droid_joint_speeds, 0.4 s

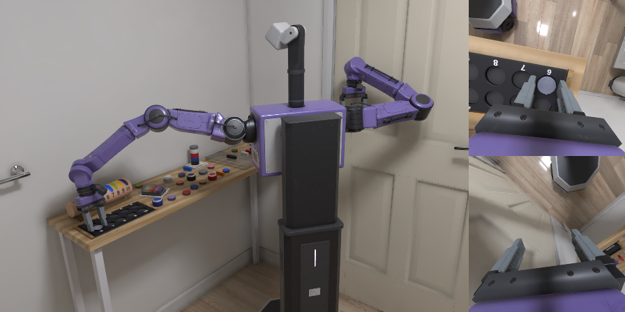R joints 78 95 135 129 -5 -151 101, 321 -368 279, 0 0 -100, 0 100 0, 94. L joints 151 69 -85 56 37 -75 -40, 6 788 25, -19 -14 -97, -60 80 0, 44. Torso joints 755. Base. Camera -1455 510 756, 93 -16 -33, -19 -98 -5

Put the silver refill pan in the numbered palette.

[0.00, 0.01, -0.01, 0.00, -0.02, 0.02, -0.03, 0.00, 0.05, -0.23, -0.09, 0.24, 0.06, 0.01, -0.06, 0.53, 0.000, 0.000, 0.000, 0.000]
